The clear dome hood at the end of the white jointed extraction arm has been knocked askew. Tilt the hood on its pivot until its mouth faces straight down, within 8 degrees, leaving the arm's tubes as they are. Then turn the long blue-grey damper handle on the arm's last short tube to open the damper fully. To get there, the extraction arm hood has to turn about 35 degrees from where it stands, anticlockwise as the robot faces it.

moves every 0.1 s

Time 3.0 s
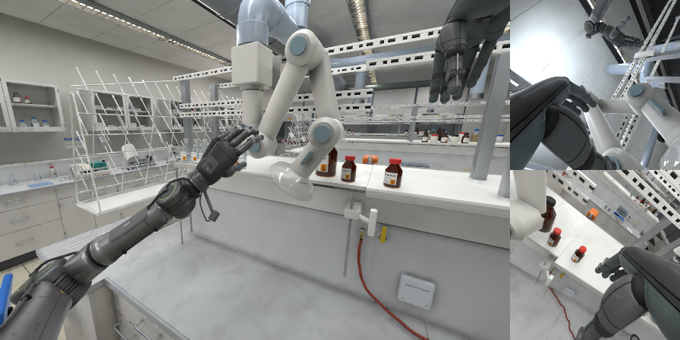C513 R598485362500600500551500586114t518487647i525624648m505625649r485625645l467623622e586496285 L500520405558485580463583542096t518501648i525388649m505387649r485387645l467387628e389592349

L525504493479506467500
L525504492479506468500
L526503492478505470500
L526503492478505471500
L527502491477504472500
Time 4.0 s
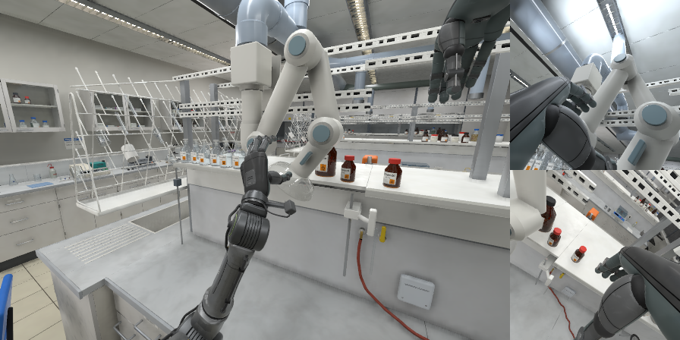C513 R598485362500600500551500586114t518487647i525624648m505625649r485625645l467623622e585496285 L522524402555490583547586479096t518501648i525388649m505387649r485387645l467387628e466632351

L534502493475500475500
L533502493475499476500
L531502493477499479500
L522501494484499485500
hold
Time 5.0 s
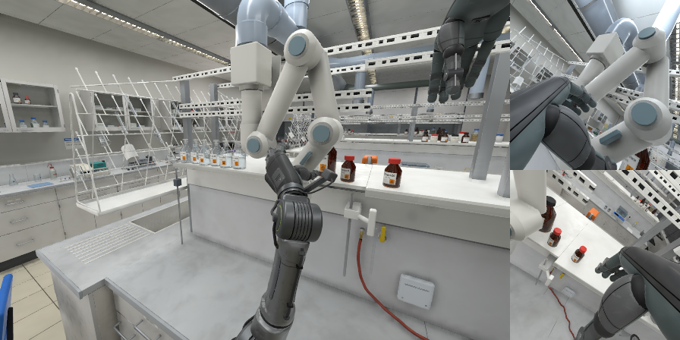C513 R598485362500600500551500586114t518487647i525624648m505625649r485625645l467623622e585496285 L534526400553500585570556456096t518501648i525388649m505387649r485387645l467387628e505625339

hold
L500498497
L499498496
hold
hold
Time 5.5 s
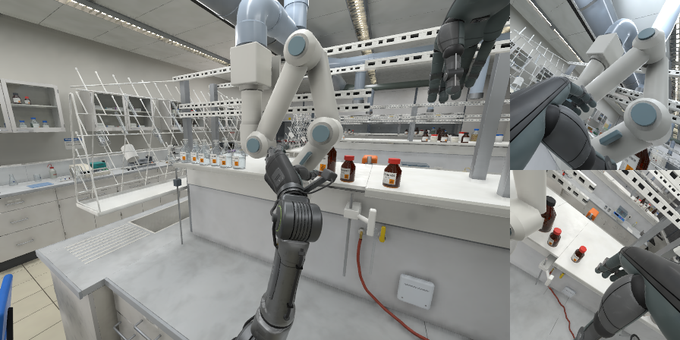C513 R598485362500600500551500586114t518487647i525624648m505625649r485625645l467623622e585496285 L534526399553500585570556456096t518501648i525388649m505387649r485387645l467387628e505625339

hold
L508500514500499500500
L516501529501498501500
L522502541
L524502543501498501500
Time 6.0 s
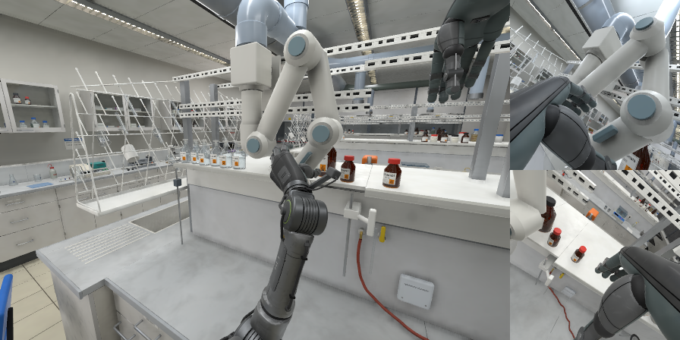C513 R598485362500600500551500586114t518487647i525624648m505625649r485625645l467623622e585496285 L539527410552500585570557457096t518501648i525388649m505387649r485387645l467387628e503624342

L524501543
L524499541
L522498535
L517498527
L511498515
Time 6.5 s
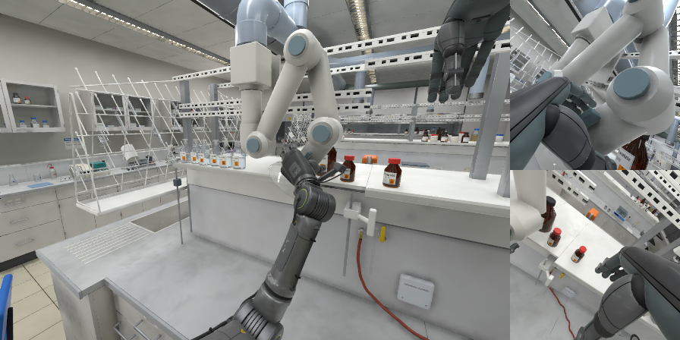C513 R598485361500600500551500586114t518487647i525624648m505625649r485625645l467623622e585496285 L548527426551500586571557458096t518501648i525388649m505387649r485387645l467387628e502618346

L505499506
hold
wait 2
Lt500496500i500505500m500504500r500504500l500504502
Lt500492500i500508500m500507500r500507500l500507502
Lt500490500i500511500m500510500r500510500l500510502
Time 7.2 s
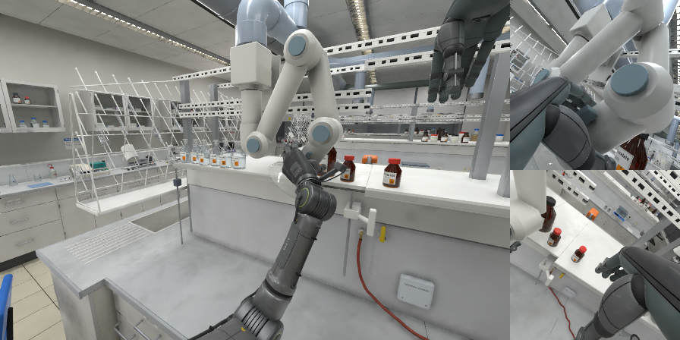C513 R598485361500600500551500586114t518487647i525624648m505625649r485625645l467623622e585496285 L549527427551500586571557458088t518498648i525392649m505391649r485390645l467391629e502617347

Lt500489500i500511500m500510500r500510500l500507501
Lt500489500i500506500m500511500r500511500l500506500
Lt500501500i500501500m500505500r500505500l500505500
Lt500495500i500504500m500501500r500501500
Lt501482499i500510500m500503499r500502500
Lt501469496i500516499m500506499r500503500
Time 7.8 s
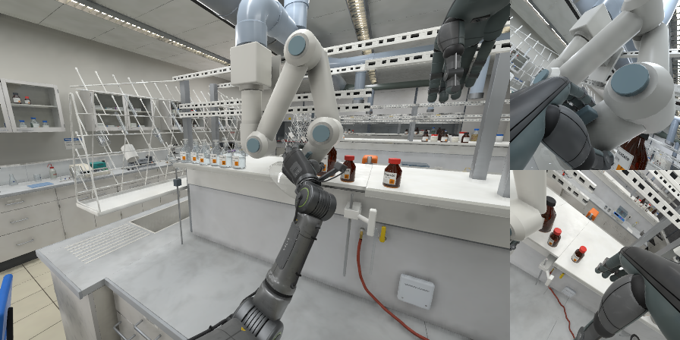C513 R598485361500600500551500586114t518487647i525624648m505625649r485625645l467623622e585496285 L549527427551500586571557458072t518490648i525401649m505400649r485400645l467402630e502617347

Lt502466495i499517498m500508498r500504500
L502500496498500497500t502465495i499519498m500510499l500501500
L506502493494500491500i499520498l500503500
L511504491491500485500
L515506489489500481500m500512498
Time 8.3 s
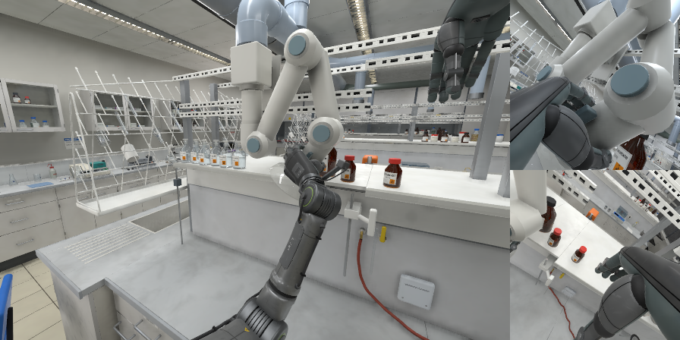C513 R597485361500600500551500586114t518487647i525624648m505625649r485625645l467623622e585496284 L551528426551500586575550456069t516488648i525401649m505400649r485399645l467402630e506616345

R502500496 L517506488488500480500
L517505488487500480500t506468495
L518503488487500480500
L518502488487500479500
L518500487487500479500
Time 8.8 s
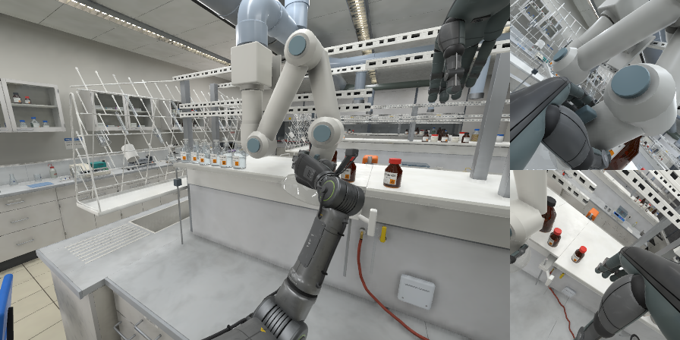C513 R598485361500600500551500586114t518487647i525624648m505625649r485625645l467623622e585496284 L556529422551499586584521450069t514488648i525402649m505400649r485398645l467401629e516610342

L519501487486500479500t509468495i499519498r500505500l499505501
L516499489489500482500
L511499492492500488500
hold
hold
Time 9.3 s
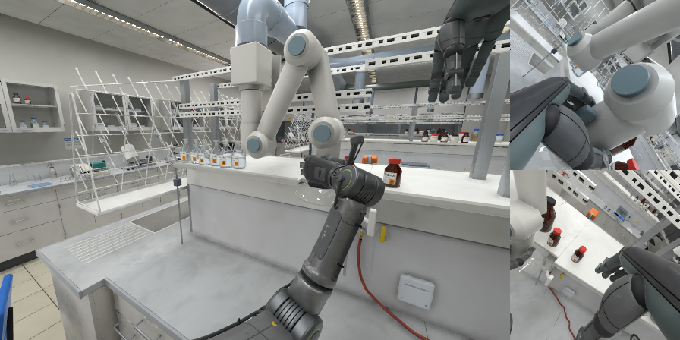C513 R598485361500600500551500586114t518487647i525624648m505625649r485625645l467623622e585496285 L561529420550500586586497450069t516488648i525401649m505400649r485398645l467402630e521604340

hold
Lt508468495m500511498l499503500
Lt506476498i499514499m500508499r500504500l500502500
Lt502492500i500505500m500503500r500501500l500501500
Lt500501500i500499500m500499500r500499500l500499500
hold
Li500499500m500499500r500499500l500499500
Lt500501500r500499500l500499500
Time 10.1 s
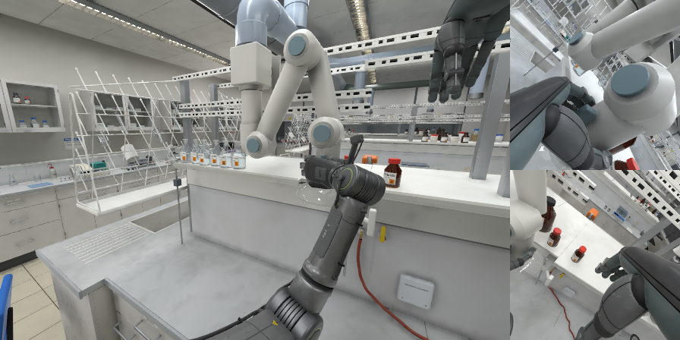C513 R598485361500600500551500586114t518487647i525624648m505625649r485625645l467623622e585496285 L561530419550500586586496450073t516490648i526399649m505398650r486397645l467401630e521603340

L501499498t500503500i500498500m500498500r500497500l499497500
Lt501507500i499494500m500494500r500493500l498487498
Li499492500m499492499r500492500l500493500
Lt501504500i499496500m499495500r500496500l501498500
Lt501501500m499500500r500501500l501501500
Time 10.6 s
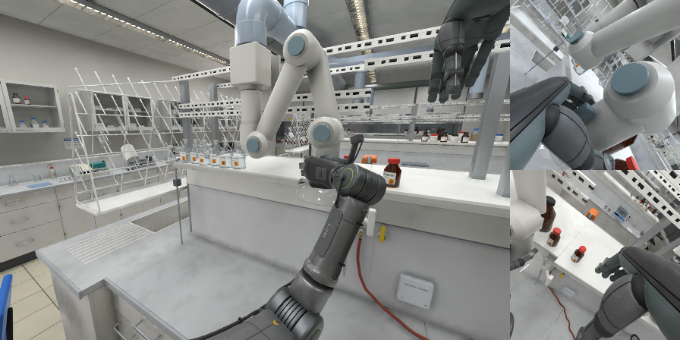C513 R598485361500600500551500586114t518487647i525624648m505625649r485625645l467623622e585496285 L562530419551500586586495450088t517496648i525391649m505390649r486389645l467391629e521603340

Li500502500m500503500r500503500
Li500501500r500503500l500499500
Ll500501501
Ll500501500
Ll500499500
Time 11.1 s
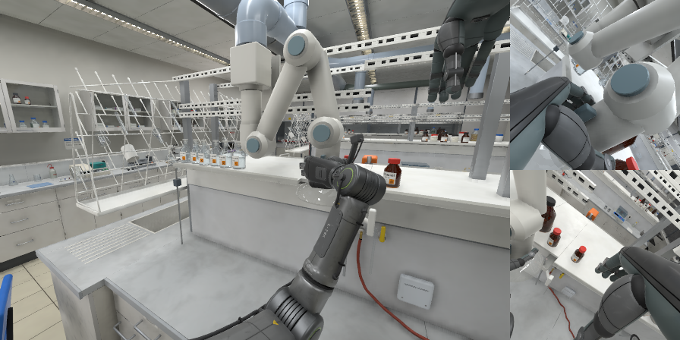C513 R598485361500600500551500586114t518487647i525624648m505625649r485625645l467623622e585496285 L562530419551500586586495450086t518496648i525393649m505393649r486392645l467392629e521603340

hold
L495499492501500501500t500497500i500503500m500503500r500503500l500506501
L486498480503500503500t500493500i500506500m500507500r500506500l500511501
L480503470503500504500t500490500i500509500m500510500r500509500l500512501
L478511467502500504500t500489500i500510500m500511500r500510500l500510500
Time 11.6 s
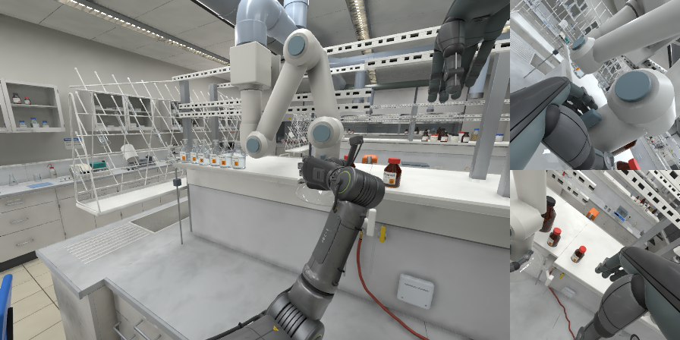C513 R598485361500600500551500586114t518487647i525624648m505625649r485625645l467623622e585496284 L558530414551500586586498449073t518490648i525399649m505399649r486398645l468401630e521607338

L483515473t500489500i500511500m500511500r499511500l500510500
L490512484501500501500t500490500i500511500m500511500r499511500l500511500
Lt500491500i500511500m500511500r500511500l500511500
Lt500490500i500511500m500511500r500511500l500505500
Lt500490500i500506500m500505500r500506500l500505500
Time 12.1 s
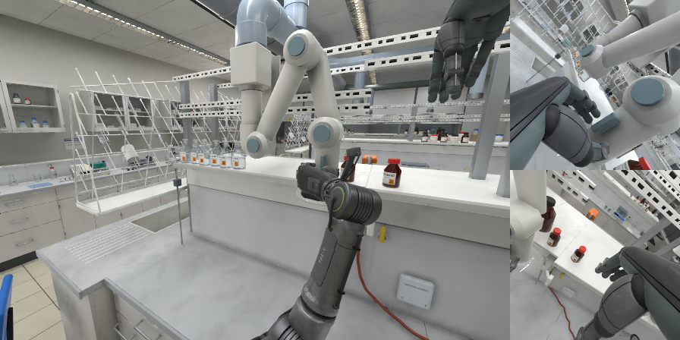C513 R598485362500600500551500586114t518487647i525624648m505625649r485625645l467623622e585496285 L554534408551500586586501449040t518475648i525416649m505417649r485415645l468417630e522614333

L499499498t500492500i500506500m500505500r500506500
Lt500496500
Lm500502499
Lt500492498i500505499m500503499
Lt500499500i500501500m500501500
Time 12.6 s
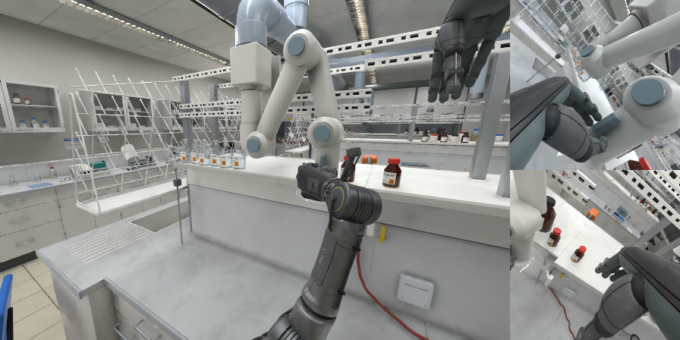C513 R598485361500600500551500586114t518487647i525624648m505625649r485625645l467623622e585496285 L554534408551500586586501449026t518466648i525423649m505422648r485421645l468419630e522614333

hold
hold
hold
Lt500498500i500503500m500502500r500502500l500502500
Lt500495500i500506500m500505500r500506500l500505500
Lt500495500
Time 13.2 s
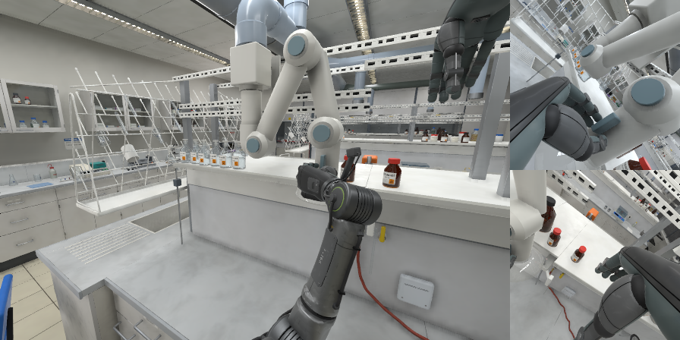C513 R598485361500600500551500586114t518487647i525624648m505625649r485625645l467623622e585496285 L554534408551500586586501449021t518464648i525426650m505425649r485424645l468422630e522614333

Lt500495500i500506500m500505500r500506500l500505500
Lt500495500i500506500m500505500r500506500l500505500
Lt500495500i500506500m500505500r500506500l500505500
Lt500495500i500502499m500505500r500506500l500505500
Lt500500499m500505500r500506500l500505500
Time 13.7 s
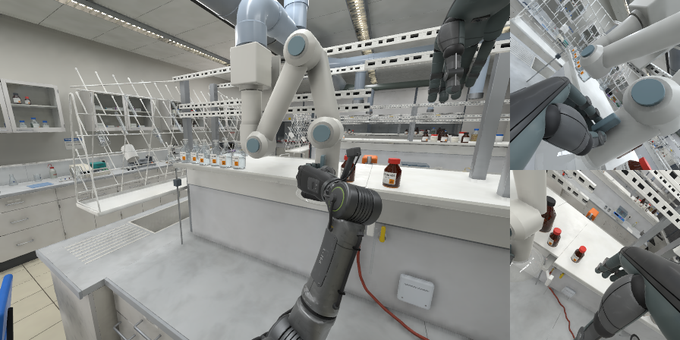C513 R598485362500600500551500586114t518487647i525624648m505625649r485625645l467623622e585496285 L554534408551500586586501449009t518459649i525432650m505433649r485433645l468430630e522614333

Lt500500499m500505500r500505500l500505500
Lt500493498i500505499m500501499l500505500
Lt501481495i500510497m500503498
Lt502474491i499514495m501504497
L499498498501500501500t502476491
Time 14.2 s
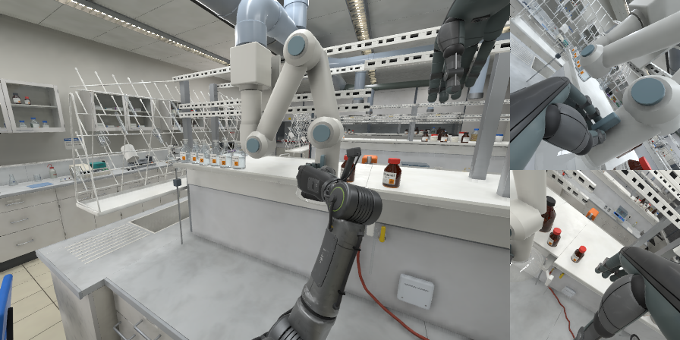C513 R598485361500600500551500586114t518487647i525624648m505625649r485625645l467623622e585496285 L554534408551500586586500449005t518456648i525432650m505435649r485438645l468436630e522614333

L498498499504500507500t502475490i499516494m501506497
L497498500508500513500t503472489i499518493
L496498501511500518500t503469487i499520492m500507497
L495497501513500520500
L494497501514500521500m500505497
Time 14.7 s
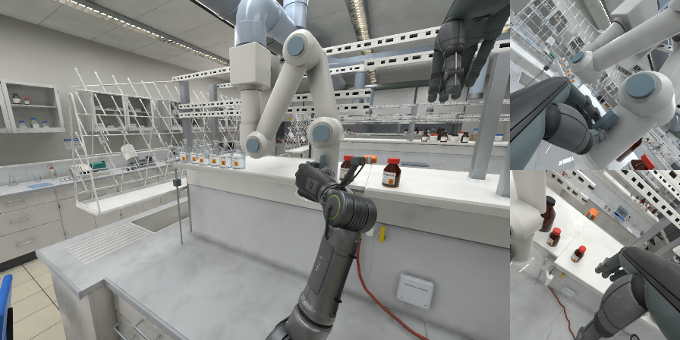C513 R598485361500600500551500586114t518487647i525624648m505625649r485625645l467623622e584496285 L554534408551501586584521450004t520456648i525431650m505438648r485438645l468436630e519619331

L494496502514500521500t501468486
L494495502514500521500t499468486m500502499
L494495501514500521500
L494495501514500521500
L494494501514500521500
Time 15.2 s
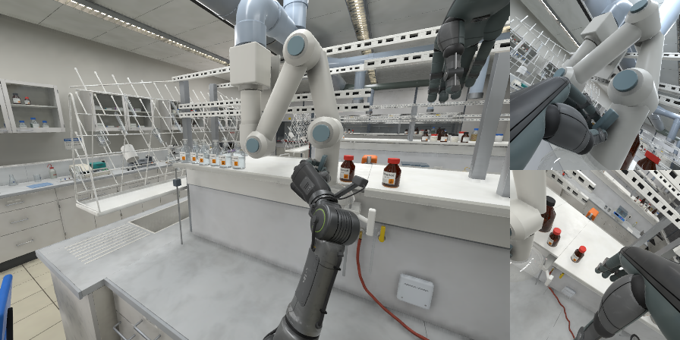C513 R598485361500600500551500586114t518487647i525624648m505625649r485625645l467623622e584496285 L552534409551501586572554457004t521457648i526431650m505439647r485438645l468436630e513626331

L494494501514500521500
L494493500514500520500
L495493500514500520500
L495493500514500521500t498468486m501501500
L495492500514500521500
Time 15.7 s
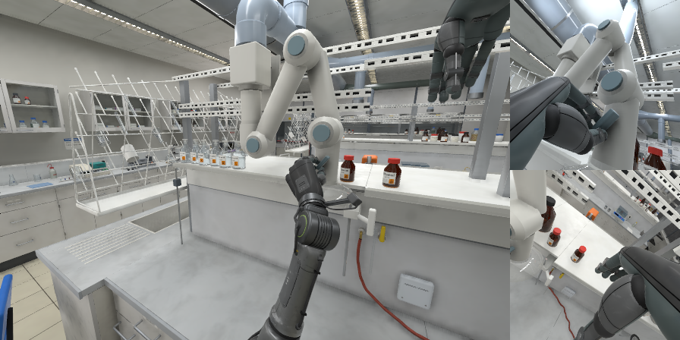C513 R598485361500600500551500586114t518487647i525624648m505625649r485625645l467623622e584496284 L551533410550501586552580469004t521457648i526431650m505439647r485438645l468436630e504631334

L496492499514501521500
L496492499514501521500
L497492499514501521500t497468486m500501499
L497492499514501521500
L498492498514500521500
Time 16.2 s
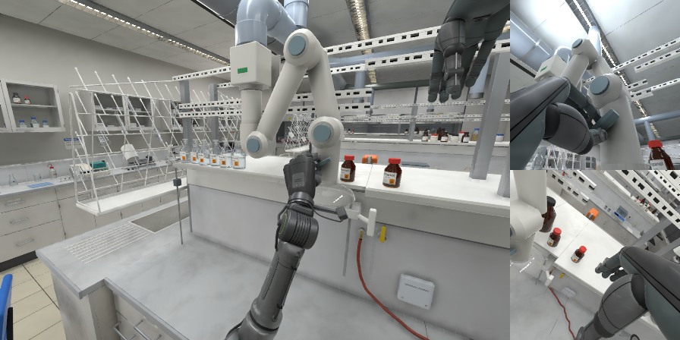C513 R598485361500600500551500586114t518487647i525624648m505625649r485625645l467623622e585496284 L551532410551500586525596485004t521457648i526432650m505438648r485438645l468436630e493632341

L498492498514500521500
L498492498514501521500
L499491497513501521500
L499491497513501521500t496468485
L500491497513501521500
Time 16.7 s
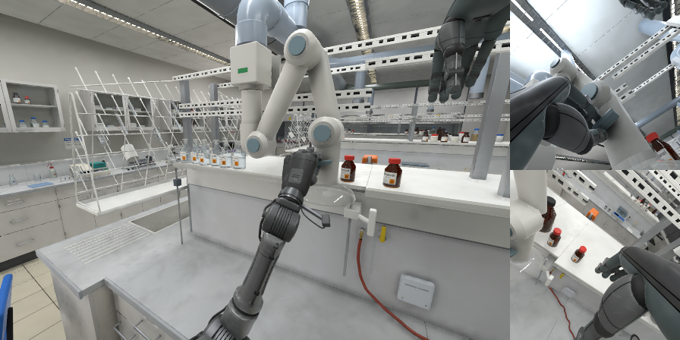C513 R598485361500600500551500586114t518487647i525624648m505625649r485625645l467623622e585496284 L550530410550501586494600503004t521456648i526431650m505438648r485438645l468436630e482629348

L500492497513501520500
L500493496510501514500
hold
Lt495468486i498521491
Lt494468486m500500501
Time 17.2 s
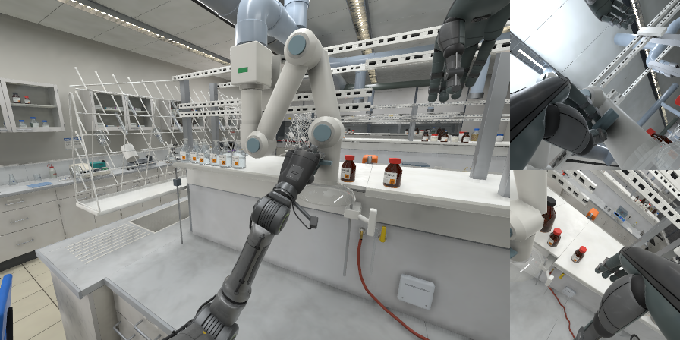C513 R598485361500600500551500586114t518487647i525624648m505625649r485625645l467623622e585496284 L550529410551500586477596514004t521457648i526431650m505438647r485438645l468436630e476626352

hold
hold
L500496497500500499500t496483494i499511496
L500496497498500497500t500499500i500499500m500500499
L500497497497500495500t500500499m500499500r500499500l500499500
L500498497496500494500t500499499
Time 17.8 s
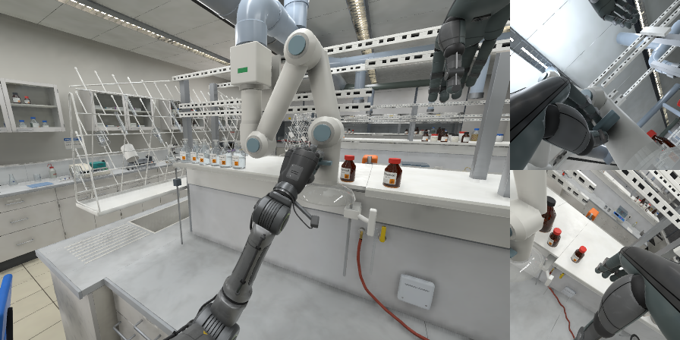C513 R598485361500600500551500586114t518487647i525624648m505625649r485625645l467623622e585496284 L550528410551500586480597512008t522461649i525431650m505438648r485438645l468436630e477626352

L500500498496500493500t499498499i500498500m500498500r500498500l500498500
L500501498496500494500i500498500m500498500r500498500l500498500
Lt499501499i500495500m500494500r500494500l500494500
L499500497499500498500t498505499i500493500m500489501r500489500l500493500
L494499489t497509499i500491500m500487501r500490499l500490500
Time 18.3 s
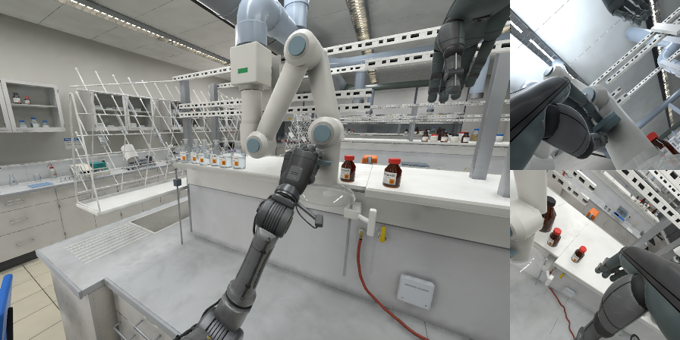C513 R598485362500600500551500586114t518487647i525624648m505625649r485625645l467623622e585496285 L550529410551500586487599508016t521463648i526426650m505431648r485431645l468430630e479628350

L487499479t498510500i500490500m500486501r500487500l499486500
L477499466t499510500i500490499m500488500r500486500l500488500
L467499457t499509500i499490499m500488500r500486500l500487500
L459499455t499510500i499489500m500489500r500488500l500487500
L453498457t500511500i500489500m500489500r500489500l500489500
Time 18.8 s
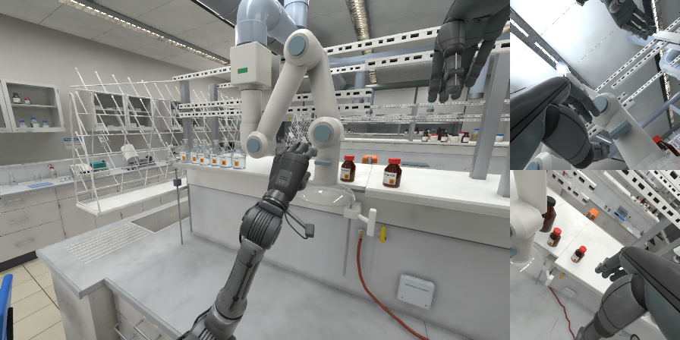C513 R598485361500600500551500586114t518487647i525624648m505625649r485625645l467623622e585496285 L540529397551499586488599508049t518478648i525410649m505411649r485411645l468410630e473632349

L448499465t500511500i500489500m500489500r500489500l500490500
L448499472t500511500i500489500m500489500r500489500l500489500
L462499483t500511500i500489500m500489500r500489500l499488499
L480498491t500511500i500489500m500489500r500489500l500489497
Lt500511500i500489500m500489500r500489500l500491496
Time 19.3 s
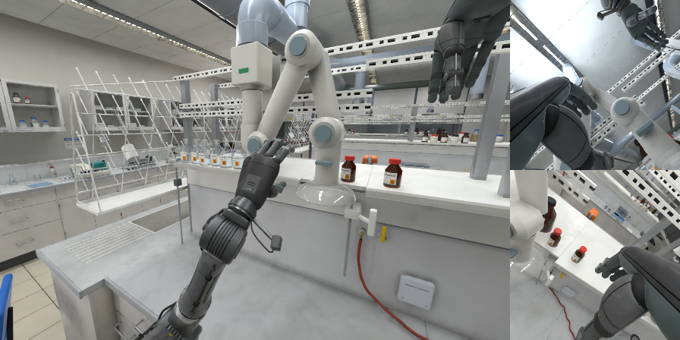C513 R598485362500600500551500586114t518487647i525624648m505625649r485625645l467623622e586496285 L522529387551499586488599508084t518495648i525392649m505393649r485393645l467392629e452629354

Lt500512500i500490500m500489500r500489500l500491496
Lt500511500i500490500m500489500r500489500l500492497
L500499498t500511499i500491499m500489500r500489500l500493497
Ll499492496
Ll499494497
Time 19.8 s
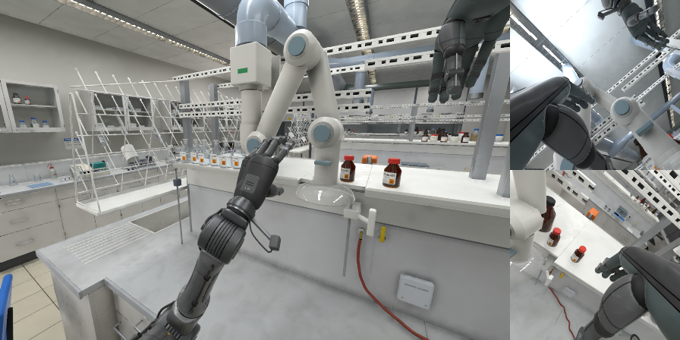C513 R598485362500600500551500586114t518487647i525624648m505625649r485625645l467623622e585496285 L522529387551500586488599508114t518513647i525377648m505376649r485375645l468381624e451629354

hold
hold
hold
hold
hold
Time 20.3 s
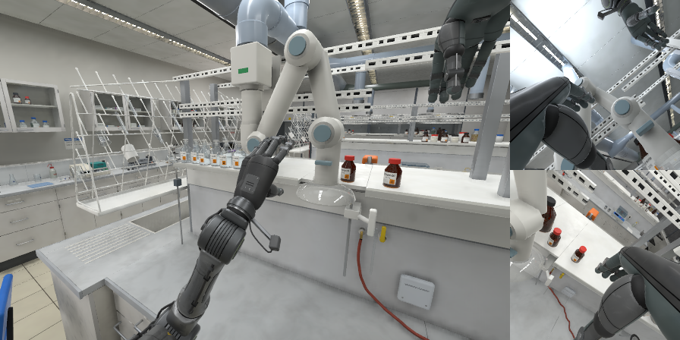C513 R598485362500600500551500586114t518487647i525624648m505625649r485625645l467623622e585496285 L522529387551500586488599508114t518513647i525376648m505375649r485375645l467377622e451629354

hold
hold
hold
hold
hold
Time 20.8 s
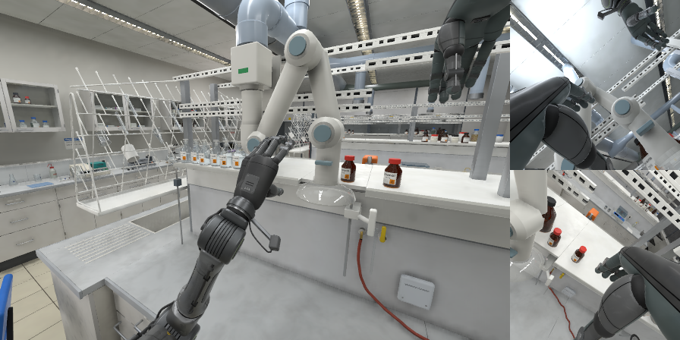C513 R598485362500600500551500586114t518487647i525624648m505625649r485625645l467623622e585496285 L522529387551500586488599508114t518513647i525376648m505375649r485375645l467377622e451629354

hold
hold
hold
hold
hold
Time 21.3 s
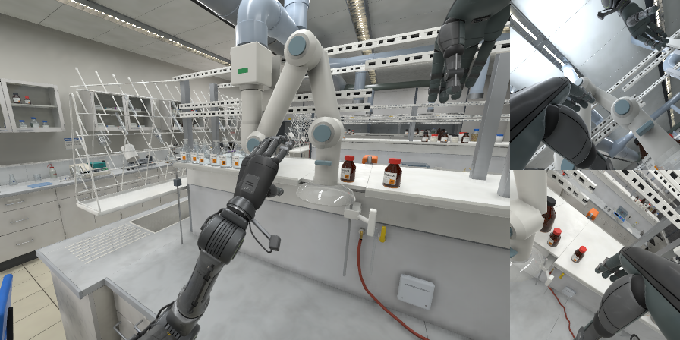C513 R598485362500600500551500586114t518487647i525624648m505625649r485625645l467623622e585496285 L522529387551500586488599508114t518513647i525376648m505375649r485375645l467377622e451629354

done
